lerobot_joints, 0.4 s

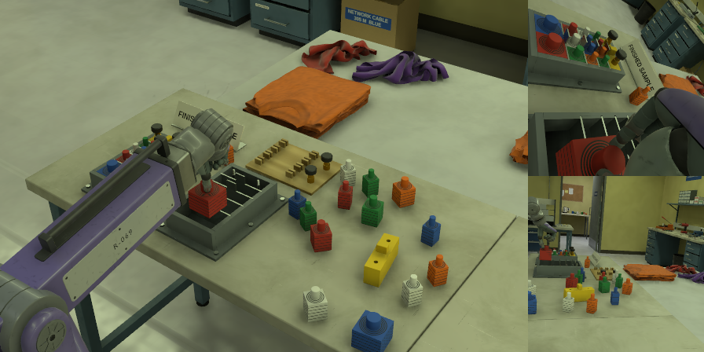R joints -25 97 24 27 -71 -47, 531 322 156, 0 1 -100, 36 93 1, 4, tips 15 31 122, 16 68 123, 7 33 70, -8 28 64, -17 31 56. Torso joints 652. Base. Camera -2 -914 1115, 39 72 -58, 87 -50 -3
{"j1.pos": -24.8, "j2.pos": 97.4, "j3.pos": 24.1, "j4.pos": 26.6, "j5.pos": -70.7, "j6.pos": -46.9, "grip.pos": 5, "thumb_x.pos": 15.2, "thumb_y.pos": 31.3, "thumb_z.pos": 121.7, "index_x.pos": 15.7, "index_y.pos": 68.4, "index_z.pos": 122.9, "middle_x.pos": 6.9, "middle_y.pos": 32.7, "middle_z.pos": 69.9, "ring_x.pos": -7.6, "ring_y.pos": 28.0, "ring_z.pos": 64.0, "little_x.pos": -16.6, "little_y.pos": 31.3, "little_z.pos": 56.2, "t1.pos": 652.3, "forward.pos": 0.0, "left.pos": 0.0, "turn_left.pos": 0.0}

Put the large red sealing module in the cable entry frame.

{"j1.pos": -24.8, "j2.pos": 96.5, "j3.pos": 22.4, "j4.pos": 26.7, "j5.pos": -69.7, "j6.pos": -47.1, "grip.pos": 0, "thumb_x.pos": 16.3, "thumb_y.pos": 45.8, "thumb_z.pos": 116.8, "index_x.pos": 17.4, "index_y.pos": 53.8, "index_z.pos": 120.1, "middle_x.pos": 6.9, "middle_y.pos": 32.7, "middle_z.pos": 69.8, "ring_x.pos": -7.8, "ring_y.pos": 28.1, "ring_z.pos": 62.9, "little_x.pos": -16.0, "little_y.pos": 31.4, "little_z.pos": 56.6, "t1.pos": 652.4, "forward.pos": 0.0, "left.pos": 0.2, "turn_left.pos": 0.0}
